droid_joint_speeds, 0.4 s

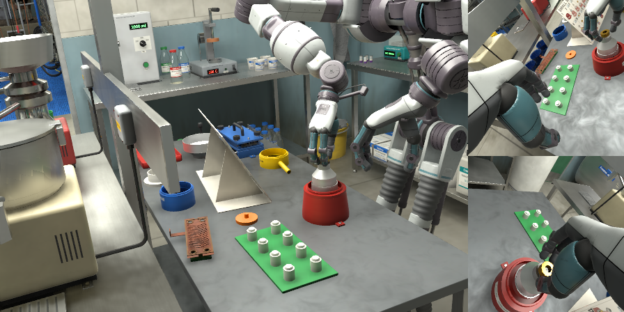R joints 114 10 -121 120 42 -59 100, 502 182 199, 1 -2 -100, 85 52 0, 35, tips 21 30 153, 34 86 155, 9 87 154. L joints 93 89 -86 100 116 -57 -49, 569 539 305, 1 0 -100, -65 76 -1, 69, tips 21 -13 153, 34 -102 155, 9 -103 155. Torso joints 543. Base. Camera 1266 1348 716, -35 -88 -34, -91 40 -9

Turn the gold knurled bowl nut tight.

[0.40, -0.09, -0.47, -0.22, 0.15, 1.55, -1.16, 0.71, 0.000, 0.000, 0.000, 0.000, 0.000, 0.000, 0.000, 0.000, 0.000, 0.00, 0.00, 0.00, 0.00, 0.01, 0.00, -0.01, 0.41, 0.000, 0.000, 0.000, 0.000, 0.000, 0.000, 0.000, 0.000, 0.000, -0.001, 0.000, 0.000, 0.000]
